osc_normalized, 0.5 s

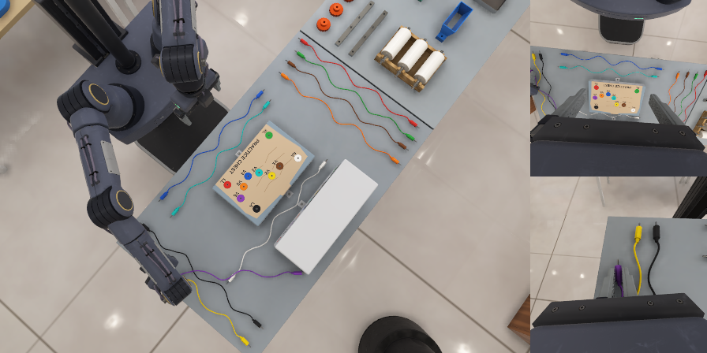R 468 -481 876, -66 -10 -74, -15 99 0, 12. L 377 -5 1241, 0 0 -100, 0 100 0, 110. Base. Camera 717 -156 2131, -10 12 -99, 78 62 -1

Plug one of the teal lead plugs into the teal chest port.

[-0.006, 0.011, 0.063, -0.002, -0.009, 0.000, 1.00, 0.008, 0.030, -0.051, 0.090, 0.126, -0.069, -0.27, 0.000, 0.000, 0.000]
